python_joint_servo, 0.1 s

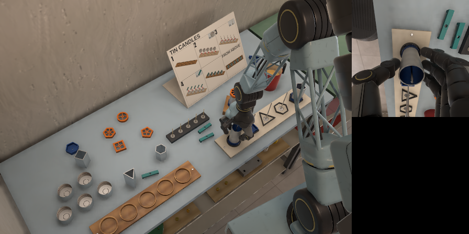R joints 10 35 1 130 -1 14 -19, 542 -76 91, 2 0 -100, 98 19 2, 44, tips 0 -33 176, 30 29 178, 0 34 179, -30 29 178. Torso joints 621. Base. Camera -69 531 1349, 52 -27 -81, -46 -89 0
arm.servo_j([0.170, 0.617, 0.014, 2.268, -0.013, 0.237, -0.333])
arm.gripper.move(0.044)
arm.move_thumb(0.000, -0.033, 0.176)
arm.move_index(0.030, 0.029, 0.178)
arm.move_middle(0.000, 0.034, 0.179)
arm.move_ring(-0.030, 0.029, 0.178)
torso.move(0.621)
base.move(0.000, 0.000, 0.000)

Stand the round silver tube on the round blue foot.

arm.gripper.move(0.052)
arm.move_thumb(0.000, -0.039, 0.176)
arm.move_index(0.030, 0.035, 0.178)
arm.move_middle(0.000, 0.039, 0.179)
arm.move_ring(-0.030, 0.035, 0.178)
